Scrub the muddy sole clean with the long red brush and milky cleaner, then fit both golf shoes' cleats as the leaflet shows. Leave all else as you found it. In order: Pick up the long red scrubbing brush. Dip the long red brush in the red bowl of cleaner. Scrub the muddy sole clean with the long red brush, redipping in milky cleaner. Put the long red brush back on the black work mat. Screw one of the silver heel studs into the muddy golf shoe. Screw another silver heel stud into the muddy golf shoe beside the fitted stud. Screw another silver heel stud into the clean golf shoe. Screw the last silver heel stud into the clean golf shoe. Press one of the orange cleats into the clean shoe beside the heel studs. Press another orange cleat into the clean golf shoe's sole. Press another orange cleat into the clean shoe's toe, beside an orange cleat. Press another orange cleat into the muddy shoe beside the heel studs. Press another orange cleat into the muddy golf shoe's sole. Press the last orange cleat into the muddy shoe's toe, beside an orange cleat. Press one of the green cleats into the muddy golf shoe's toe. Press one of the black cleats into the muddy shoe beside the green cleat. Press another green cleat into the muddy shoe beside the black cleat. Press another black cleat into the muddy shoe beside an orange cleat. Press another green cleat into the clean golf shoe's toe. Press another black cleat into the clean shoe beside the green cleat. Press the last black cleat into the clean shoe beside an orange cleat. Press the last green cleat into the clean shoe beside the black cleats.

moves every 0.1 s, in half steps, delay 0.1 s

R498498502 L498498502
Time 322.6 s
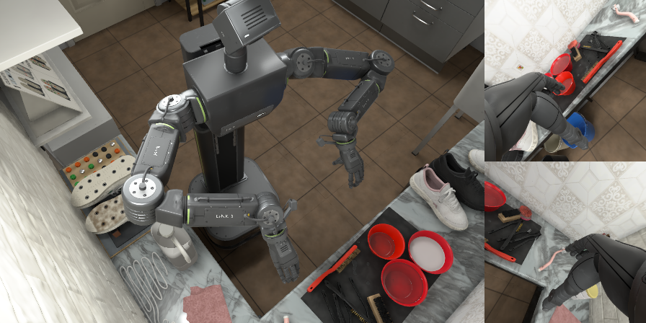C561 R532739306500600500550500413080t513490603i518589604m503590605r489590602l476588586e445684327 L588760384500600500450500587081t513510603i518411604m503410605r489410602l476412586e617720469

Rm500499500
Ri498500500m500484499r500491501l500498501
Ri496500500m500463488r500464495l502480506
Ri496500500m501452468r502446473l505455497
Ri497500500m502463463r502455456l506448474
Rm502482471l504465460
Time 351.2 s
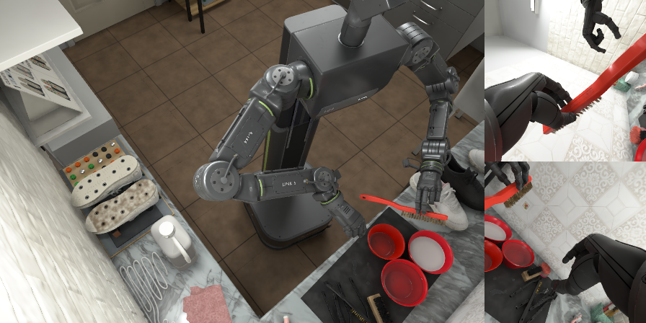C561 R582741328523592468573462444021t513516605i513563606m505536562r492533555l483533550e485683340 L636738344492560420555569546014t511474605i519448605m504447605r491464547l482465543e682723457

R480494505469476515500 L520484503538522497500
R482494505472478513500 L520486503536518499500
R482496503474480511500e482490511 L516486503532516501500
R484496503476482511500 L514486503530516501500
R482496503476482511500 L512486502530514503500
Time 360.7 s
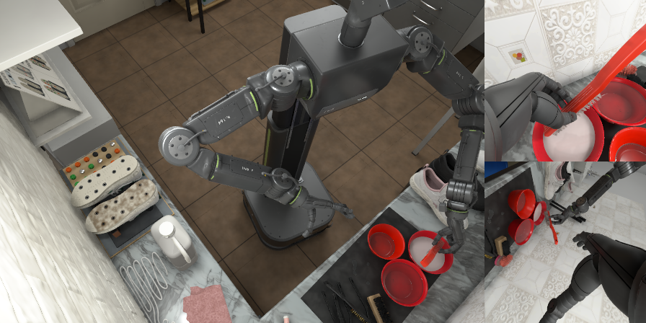C561 R564736327537542417591500540080t513469589i518610590m503611591r489611588l474605570e462681362 L665777329457585471446501584013t513474605i519448605m505448605r491464547l482465543e687712429

L481430515486530489500e527456517
L479442519483538485500
R500500502 L477448519483540485500
L475450521483542483500
L473452523483542483500
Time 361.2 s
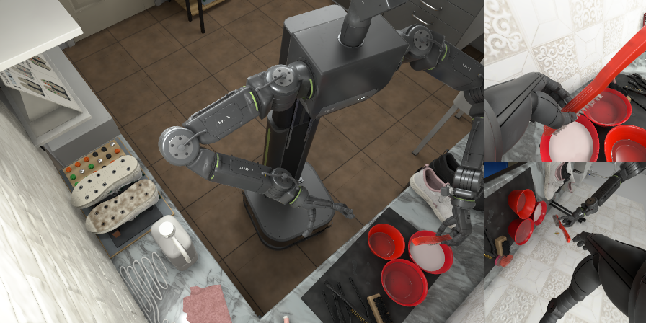C561 R564736327537542417591500540080t513469589i518610590m503611591r489611588l474605570e462681362 L661764332459587473469515594013t513474605i519448605m505448605r491464547l482465543e693703433

L473452523481542483500
L473450523481542483500
L473450523483542483500
L471450521483542483500
L473452521483542483500
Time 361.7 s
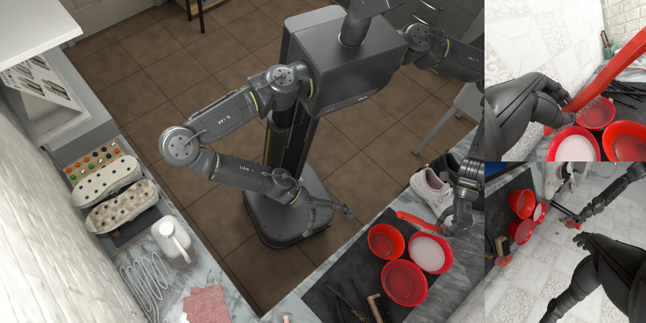C561 R564736327537542417591500540080t513469589i518610590m503611591r489611588l474605570e462681362 L655754336463589473502530595013t512474605i519448605m505448605r491464547l482465543e696691433

L473452523483542483500
L473452523483542483500
L473452525483542483500
L473452523483542483500
L473452523483542483500
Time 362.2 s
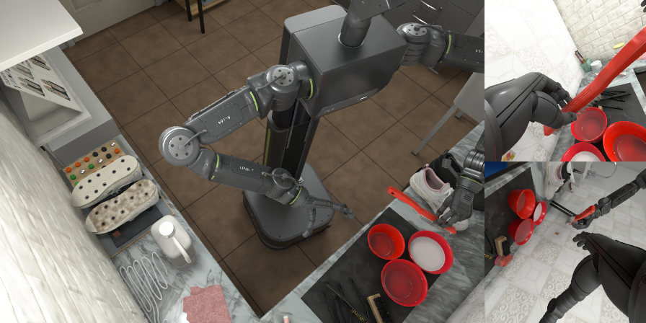C561 R564736327537542417592500540080t513469589i518610590m503611591r489611588l474605570e462681362 L649744341466590472534539586013t512474605i519448605m505447605r491464547l482465543e697673429

L473452523483542483500e489436480
L473452523483542483500e492442492
L477456521485538483500e492456494
L479462519487534484500e494464498
L486474513492522490500
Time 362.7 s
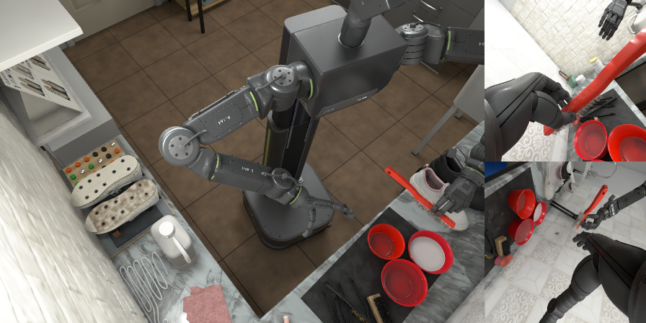C561 R564736327537542417591500540080t513469589i518610590m503611591r489611588l474605570e462681362 L644735345469590470561543567013t512474605i519448605m505447605r491464547l482465543e696662427

L492486508
hold
L498498502500502500500
L500498502
hold
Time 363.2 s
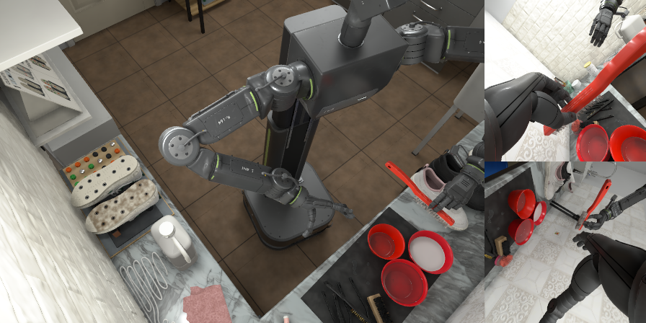C561 R564736327537542417591500540080t513469589i518610590m503611591r489611588l474605570e462681362 L644734345469591471565542563013t512474605i519448605m505447605r491464547l482465543e695661427

hold
B500499499
B501497494
B501494487
B502490479
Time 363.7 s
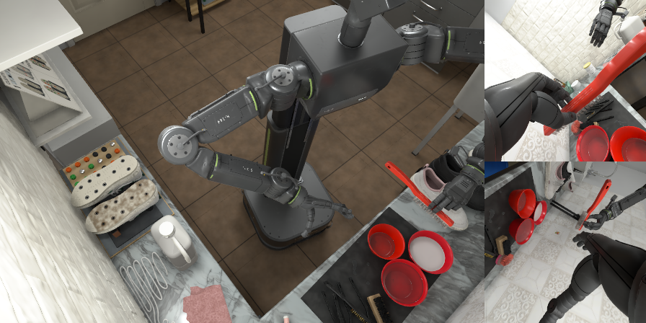C561 R561736327535542416592500539080t513469589i518610590m503611591r489611588l474605570e459681364 L641733344469590471566543562013t512474605i519448605m505447605r491464547l482465543e694661424

B503486471
Lt501477491i499512496m500511495 B504482462
B504479455
B504475448
B504472442
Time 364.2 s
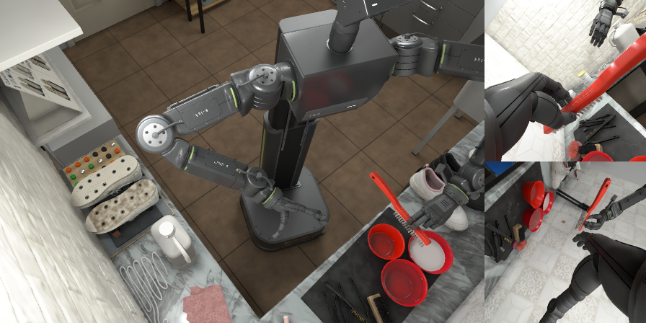C561 R536736323523542412597500525080t513469589i518610590m503611591r489611588l474605570e441681374 L618734328465590476574543552013t511474605i520448605m505447606r491464547l482465543e682661401

B505469436
B505467431
Lt504477491m499512494 B506465426
B506463422
B506461419
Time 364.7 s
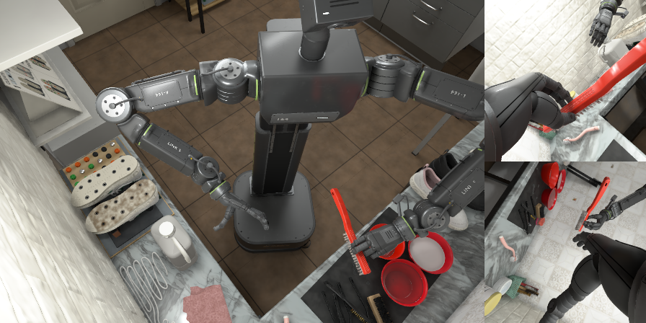C561 R491736326500542409600500500080t513469589i518610590m503611591r489611588l474605570e412681400 L572734310460591486585542531013t511474605i521448605m505447605r491464547l482465543e652661364

B505460417
B506459415
B506459414
B506459414
B505459414
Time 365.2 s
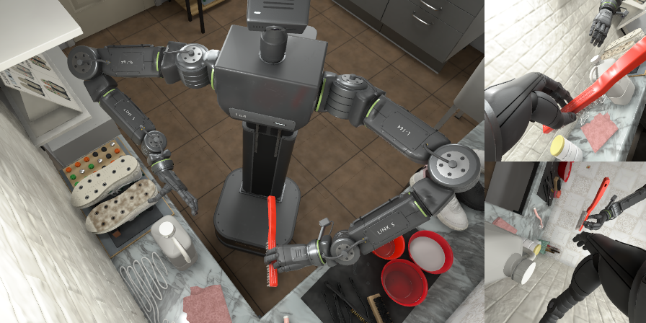C561 R440736345472542414595500469080t513469589i518610590m503611591r489611588l474605570e388681440 L512734305458591499591542503013t512474605i521448605m505447605r491464547l482465543e605661332

B506460416
B506461418
B506462421
Lt505477491 B505464425
B505466430
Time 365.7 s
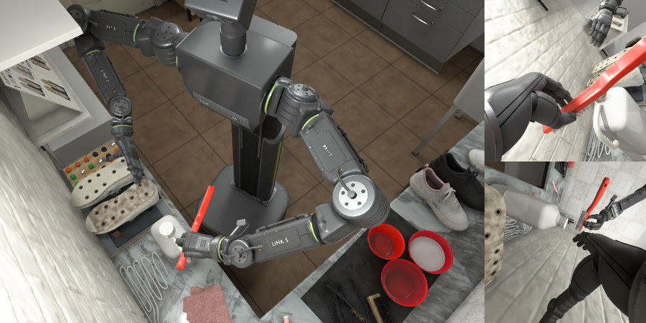C561 R399736377448542426582500442080t513469589i518610590m503611591r489611588l474605570e377681483 L456734318459591511588542477013t512474605i521448605m505447605r491464547l482465543e553661316

B505469434
B505471440
B504474446
B504478453
B504482460
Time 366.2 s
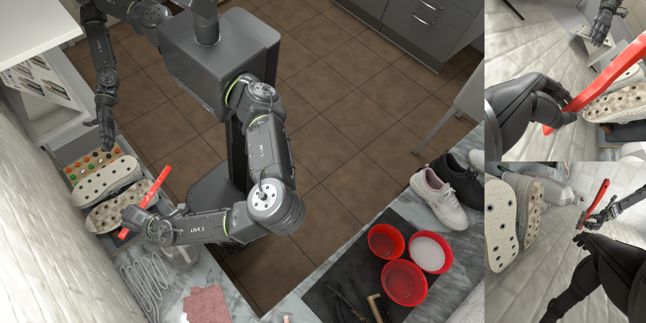C561 R377736407433542439568500426080t513469589i518610590m503611591r489611588l474605570e377681514 L420733337463591519581542459013t513474605i521448605m505448605r491464547l482465543e514661314

B503485468
B502488476
B501492484
B501496492
hold
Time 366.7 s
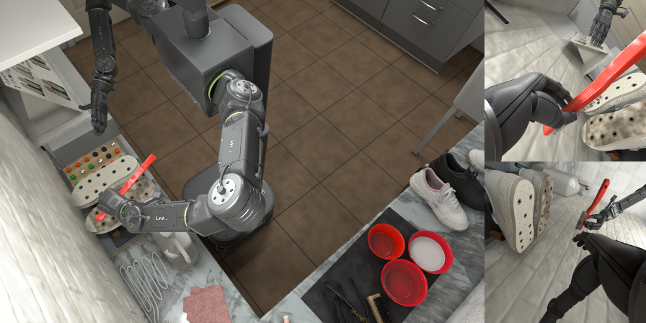C561 R370736419429542444562500421080t513469589i518610590m503611591r489611588l474605570e379681526 L407733346464591522577542452013t513474605i521448605m505448605r491464547l482465543e500661316

hold
hold
hold
hold
R528512495496500504500t500501501i500498501m500498501r500499501l501499502
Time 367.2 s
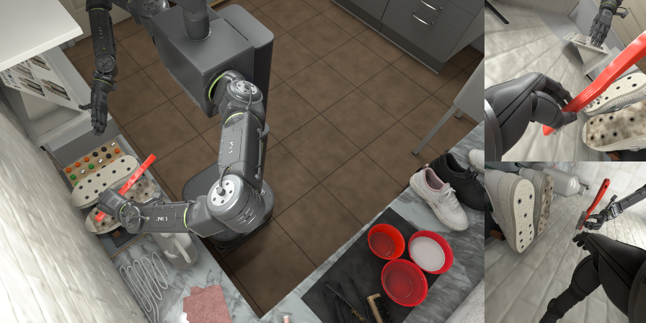C561 R370736418429542444562500421080t513469589i518610590m503611591r489611588l474605570e379681526 L407733346464591522577542452013t513474605i521448605m505448605r491464547l482465543e500661316

R558524488492500510500t500506506i500493506m500493506r500493505l502495506
R593540476489498514500t500511509i500488509m500488509r500488509l502490510 Lt502477491i497513496m500511496
R613548472487498519500t500511508i500489508m500489508r500489508e455578416
R625552469485498519500t500508505i500494504m500494504r500496503l501496504
R631552469483500519500t500502502i500499500m500499500r500497502l500498502e484630401
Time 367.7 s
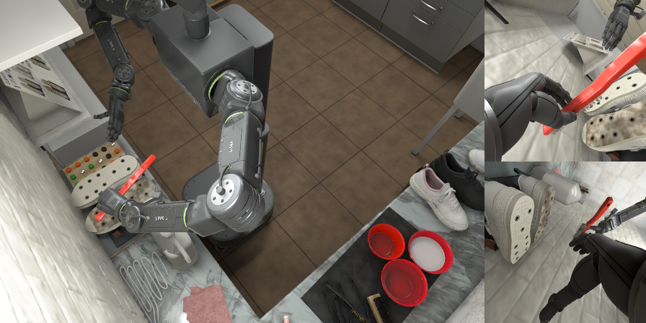C561 R387744414425531441562501422080t513480598i518598598m503599600r489600596l476596579e371692513 L407734346464591522577542452013t513474605i520448606m506447605r491464547l482465543e500661316

R631554471483500519500t500503501i500495502m500497500
R631556469483500521500t500495497i500499501m500499501e535650411
R625564465483498521500t500499500e561648430
R617572460483498521500t500505502i500499500m500499501e584640445 L500500504
R600586454485498519500t500519506i500492503m500494501e596624454 L486510513496506494500
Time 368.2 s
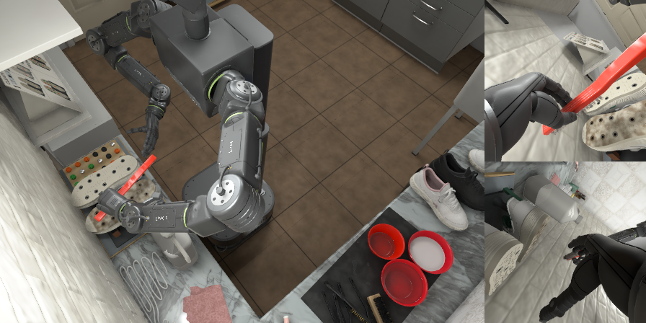C561 R413756406422511438562500422080t513481599i518597599m503598601r489598597l476595580e379723495 L407734346464591522577542452013t513474605i519448606m506447605r491464547l482465543e500661316

R586596449489500516500t500501500i500501500m500500499e594604446 L469522523491512486500e428488507
R570608445490500512500t500503501i500498501m500499500e588586439 L447538534485520479500
R558614440490498512500t500490497i500504498m500504499e590576439 L434546543481524475500
R544616436490498512500i500502499m500502500e588564433 L428552547479528473500e348480548
R529608433492498512500t500495498 L428554549477528471500e350492560
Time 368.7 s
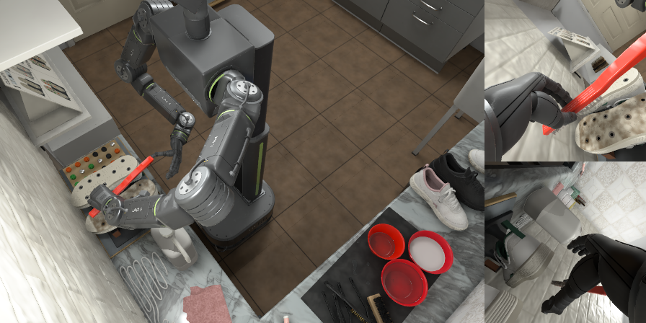C561 R429778394422497438562499422080t513483600i518596600m503597601r489598597l476595580e399742483 L397742352480596517574526439013t513474605i519448606m506447605r491464547l482465543e477657321

R495576428 L428554551477528471500e357504569
R459540427 L430556549479528471500e367520575
R433512430 L442566542481522477500e392542564
R428500441 L455576534485516483500e422564547
R442496454 L475582521e459576522
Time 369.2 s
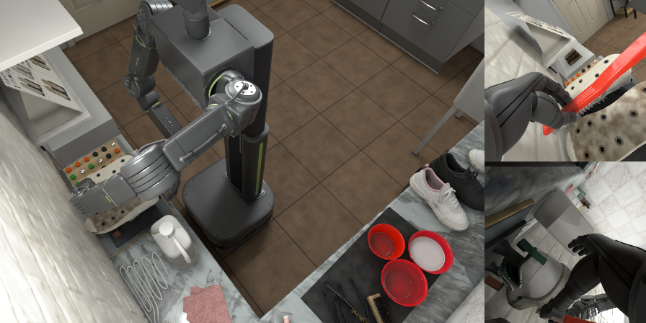C561 R421787379422492438562500422080t513482599i518597599m503598601r489598597l476595580e403745470 L384755360502600505564503423013t513474605i519448606m506447605r491464547l482465543e451662334

R461494467 L490578510496504496500e484580505
R479494483 L502562502e498568496
L506544500e500550496
L504524500e502532498
hold
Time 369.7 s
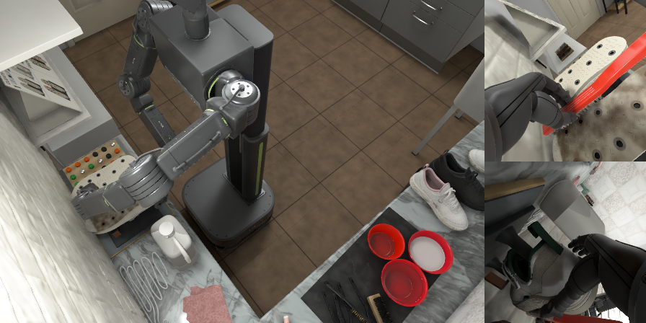C561 R416787374422493438563500422080t513482599i518597599m503598601r489598597l476595580e400743468 L383768361504600503563500422013t513474605i519448606m506447605r491464547l482465543e449675335

hold
R502500500t500503502i500498502m500497502r500498502l500497502
R502500500t500508505i500492505m500492505r500492505l501492506
Rt500511505i500488505m500488504r500488505l501490507
Rt500511504i500485504m500488503r500487503l501491506
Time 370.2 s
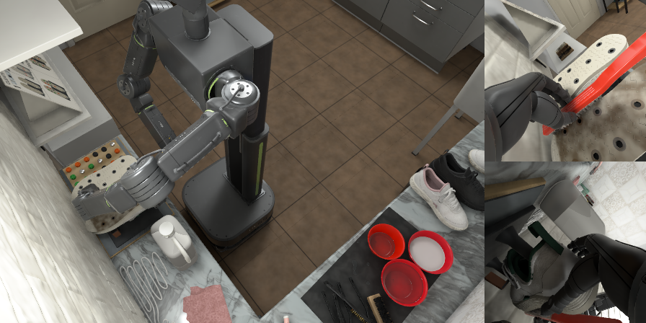C561 R416787374422493438563500422080t513487602i518591603m503591605r489592601l476589585e400743468 L383768361504600503563500422013t513474605i519448606m506447605r491464547l482465543e449675334

Rt500513502i500488502m500488501r500488501l500491505
Ri500491500m500488500r500488500l500491504
Rt500499499m500490500r500490500l500492503
Rt500490498i500495500m500501500r500501500l500496501
Rt499510502m500501500r501500500l500497501
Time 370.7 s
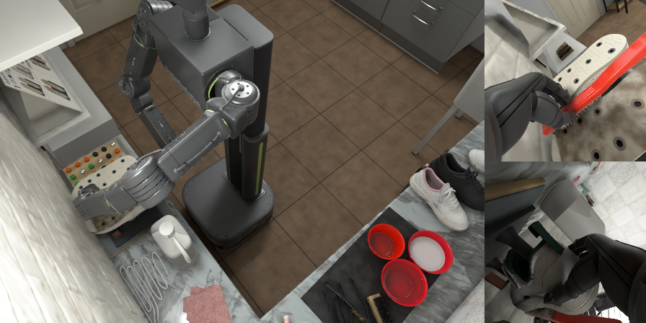C561 R416787374422493437563500422071t514493604i518576605m503577605r489578602l477576591e400743468 L383768361504600503563500422013t513474605i519448606m506447605r491464547l482465543e449675334

Rt500526502i500491501m500497500r500497500
Rt501541498i500484500m500490499r500496500l500499501
Rt501539496i499481499m500489499r500494500l500496501
Rm500489499r500493500
hold
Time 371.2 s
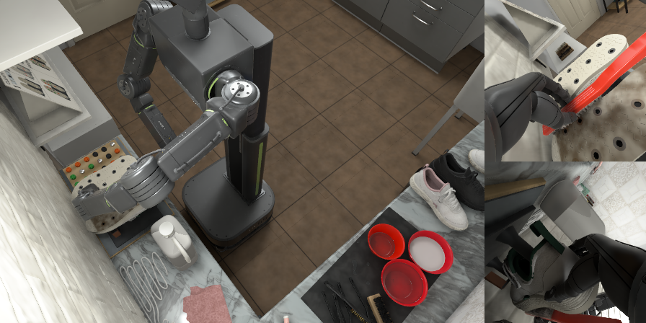C561 R416787375422493438562500422065t514499605i517575606m503579605r489579602l476575591e400743468 L383768361504600503563500422013t513474605i519448606m506447605r491464547l482465543e449675334

Rl501496501
Rt499537495
Rr501493500
hold
hold
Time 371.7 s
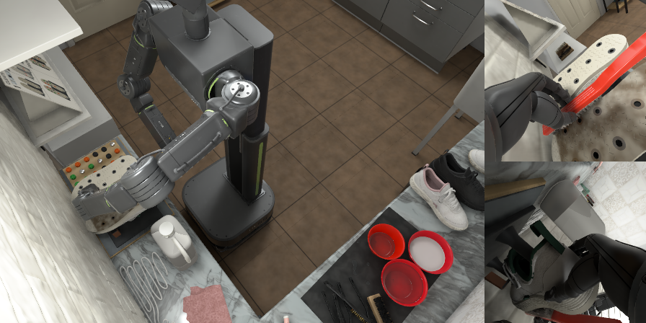C561 R416787374422493438562500422064t514499605i517574606m503578605r489579602l476575592e400743468 L383768361504600503563500422013t513474605i519448606m506447605r491464547l482465543e449675334

hold
L502498502
Rt498537496l502497501
L500498502
hold
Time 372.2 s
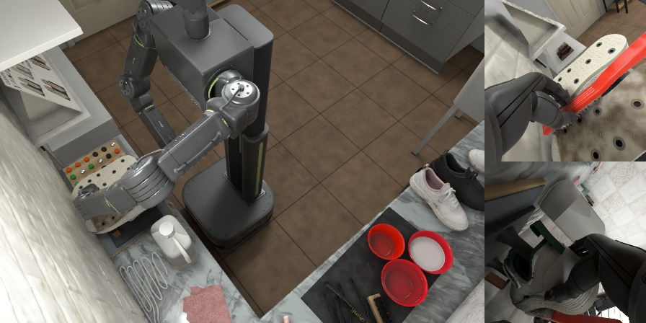C561 R416787374422493438563500422065t514499605i517574606m503578605r489579602l477575592e400743468 L383768361504600503563500422013t513474605i519448606m506447605r491464547l482465543e449675334

hold
hold
Rt497537496i500482499l501497501 L496498498
L469502475
L448504458
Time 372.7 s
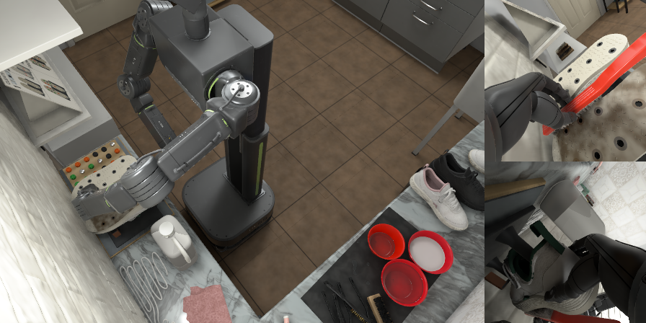C561 R416787374422493438562500422064t514499605i517574606m503578605r489578602l477575592e400743468 L382768360504600503563500422013t513474605i519448606m506447605r491464547l482465543e448676335

L479504481
L535502527
L583498565
Rt496537496 L591496573
L539500531
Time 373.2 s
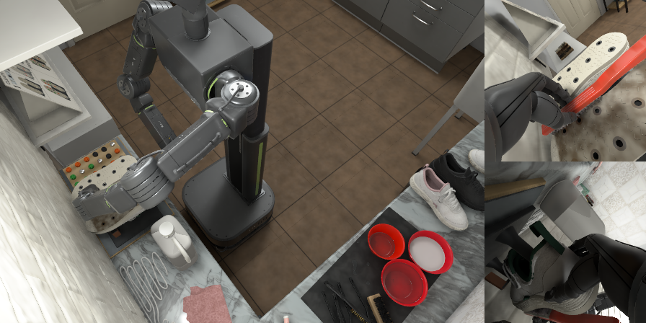C561 R416787374422493438563500422064t514499605i517574606m503578605r489578602l477575592e400743468 L387769365503600503563500422013t513474605i519448606m506448605r491464547l482465543e450674333

L473504479
L422506437
L413506431
L465504471
L531500525
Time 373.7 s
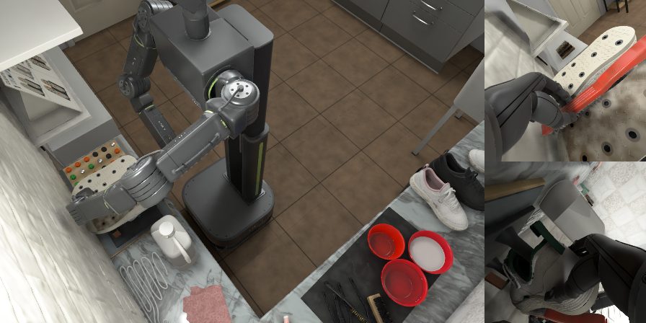C561 R416787375422493438563500422064t514498605i517574606m503578605r489578602l476575592e400743468 L377770357504600504563500422013t513474605i519448606m506448605r491464547l482465543e447681337

L583496565
Rt495537496r502493501l502498501 L593496573
L541498532
L475504479
L424508439
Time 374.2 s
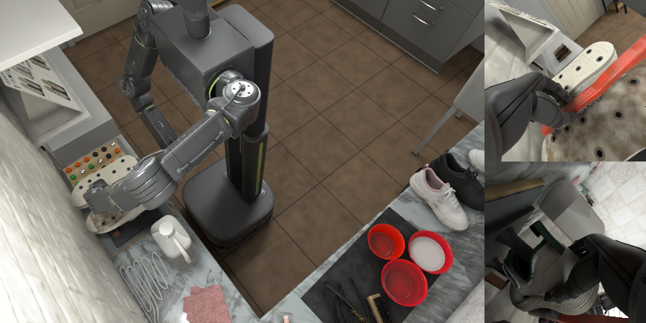C561 R416787375422493438563500422064t514498605i517573606m503577605r490578602l477575592e400743468 L387769365503600503563500422013t513474605i519448606m506448605r491464547l482465543e450675333

Rt494538496m501491500r501495500 L413508431
L467504471
L531500521
L582498559
L593496569
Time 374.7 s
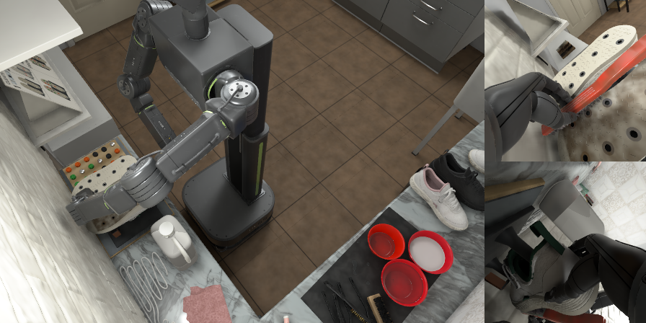C561 R416787375422493437563499422065t514498605i517573606m503577606r490578602l477575592e400743468 L383770361503600503563500422013t512474605i519448606m506448605r491464547l482465543e449677334

Rt493538495l501498501 L543500528t504478492i499513495m498511495
L477504477
L423508435
L413510427
L467506469t502477491i498512495m500509496
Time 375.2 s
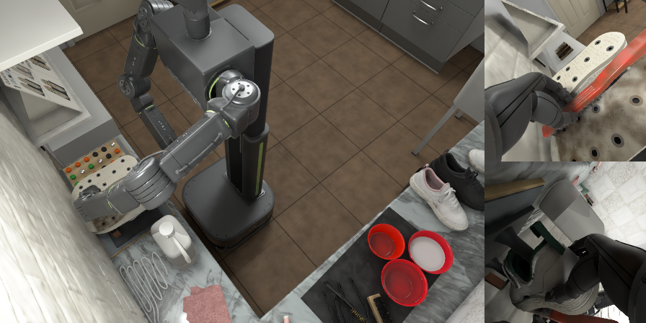C561 R416787374422493437563500422064t512498605i517574606m503578606r490579602l477576592e400743468 L379770357504600504563500422013t514475605i521448606m504449605r491464547l482465543e448680336

L531502521
L582498561
L593496569
L543498528
L477504477
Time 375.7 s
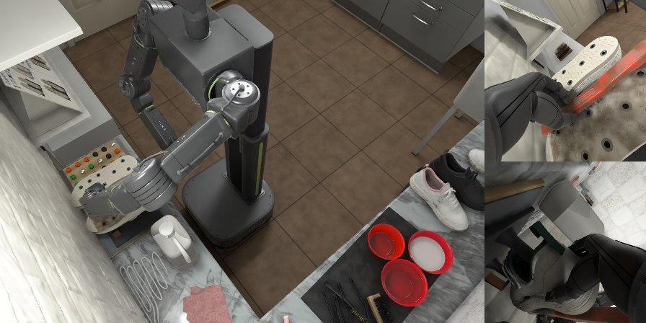C561 R417787375422493437563500422064t512498605i517574606m504578606r490579602l477576591e400743468 L389769364503600503563500422013t512475605i521449605m504448605r491464547l482465543e452674332

L426508437
L413510427
L465506469
Rt496537496i501483499l500497501 L531500521
L582496559
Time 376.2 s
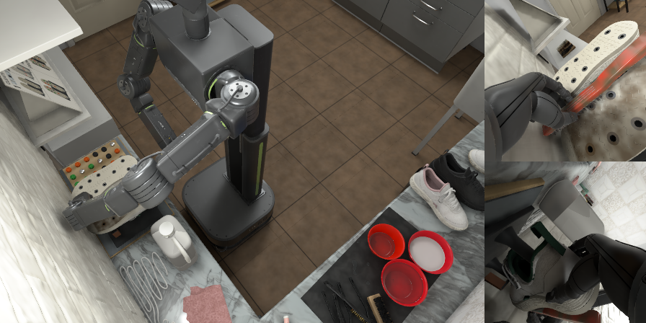C561 R416787375422493437563500422065t512498605i517574606m503578606r490579602l477576591e400743468 L379770356504600503563500422013t513474605i521449605m504448605r491464547l482465543e448680335

L595496568
L543500526
L477504475
L423508435
L413510427
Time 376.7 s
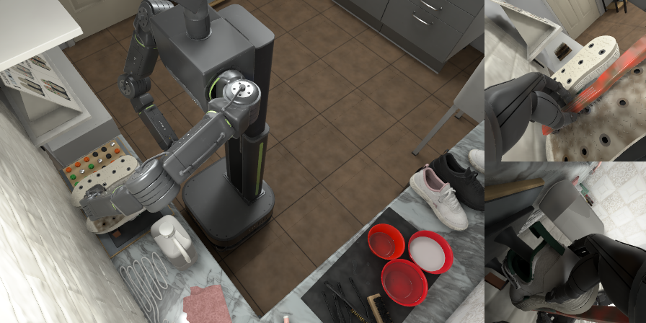C561 R416787375422493437563500422065t512498605i518574606m504578606r490579602l476576591e400743468 L384770358504600503563500422013t513475605i521449605m504448605r491464547l482465543e450678333

L467506469
Rt497537496r500493501l501497501 L533500521
L580496557t499477492m500509497
L591496569
L543500528
